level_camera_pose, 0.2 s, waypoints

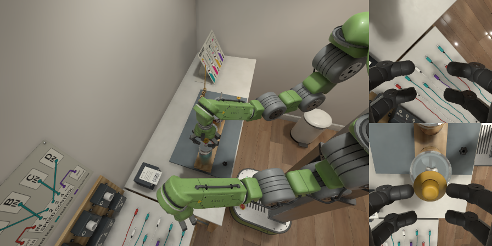R 40 731 406, 0 100 0, 95 0 -31, 35, tips 19 -26 131, 18 25 131, -18 25 131, -18 -25 131. L -65 717 106, 0 100 0, 42 0 -91, 35, tips 18 25 130, 18 -25 130, -18 -25 130, -18 25 130. Base. Camera 1022, -7 81 58, 100 8 0
R510683351500600500595500469035t500500500i500500500m500500500r500500500 L484679277500600500542500409035t500500500i500500500m500500500r500500500 B500500500

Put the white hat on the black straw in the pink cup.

Rt500500501
